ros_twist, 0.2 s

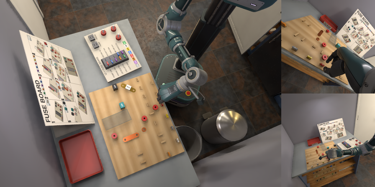R 503 -128 59, 4 -5 -100, 66 -75 6, 6, tips 15 32 124, 16 62 125, 6 43 74, -10 40 66, -21 39 60. Base. Camera 839 -220 1045, -32 -3 -95, -33 94 8

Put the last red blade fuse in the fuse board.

twist: {linear: {x: 0.002, y: 0.000, z: -0.045}, angular: {x: 0.00, y: 0.00, z: 0.00}}
gripper: {position: 0.006}
thumb: {thumb_x: 0.000, thumb_y: 0.000, thumb_z: 0.000}
index: {index_x: 0.000, index_y: 0.000, index_z: 0.000}
middle: {middle_x: 0.000, middle_y: 0.000, middle_z: 0.000}
ring: {ring_x: 0.000, ring_y: 0.000, ring_z: 0.000}
little: {little_x: 0.000, little_y: 0.000, little_z: 0.000}
cmd_vel: {linear: {x: 0.000, y: 0.000}, angular: {z: 0.00}}
